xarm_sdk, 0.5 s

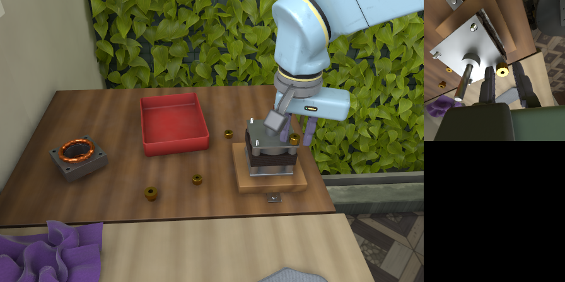R 463 -232 107, 0 0 -100, -95 32 0, 26. Camera 618 214 463, -5 -77 -63, -100 6 1
arm.set_servo_cartesian([462.8, -232.2, 106.9, -179.9, 0.1, -108.7])
arm.set_gripper_position(303)

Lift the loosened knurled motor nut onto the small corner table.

arm.set_servo_cartesian([452.1, -240.9, 107.2, -180.0, -0.3, -176.5])
